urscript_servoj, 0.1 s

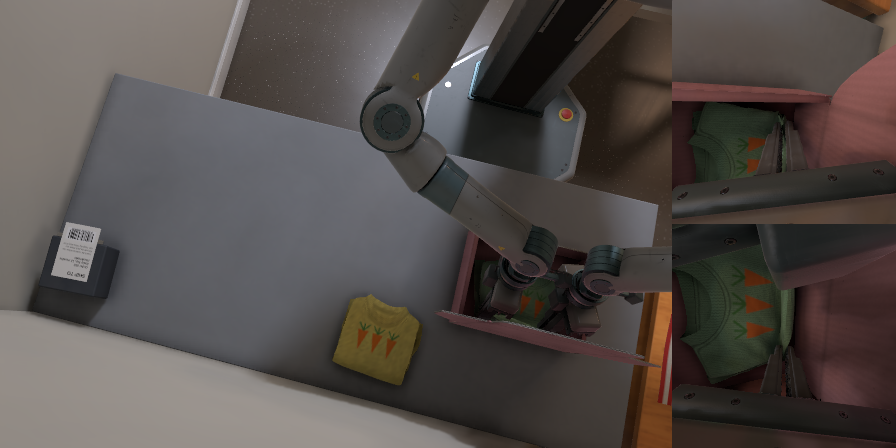R joints 63 20 -93 87 41 -70 -6, 679 -55 34, 39 0 -92, 91 -12 39, 7. L joints 87 11 -134 88 -125 46 -153, 679 75 34, 40 0 -92, 89 25 38, 7. Torso joints 840. Base. Camera 797 -349 1245, -18 -5 -98, -27 96 0
servoj([1.0989, 0.3405, -1.6277, 1.5112, 0.7238, -1.2279, -0.0998]) # right
rq_move(242) # right
servoj([1.5230, 0.1999, -2.3424, 1.5390, -2.1862, 0.7957, -2.6762]) # left
rq_move(242) # left
set_torso([0.840])
set_base([0.000, 0.000, 0.0000])

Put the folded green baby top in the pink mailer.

servoj([1.0988, 0.3374, -1.6271, 1.5011, 0.7267, -1.2232, -0.1055]) # right
rq_move(230) # right
servoj([1.5213, 0.1980, -2.3429, 1.5321, -2.1816, 0.7923, -2.6816]) # left
rq_move(230) # left
set_base([0.000, 0.000, 0.0003])
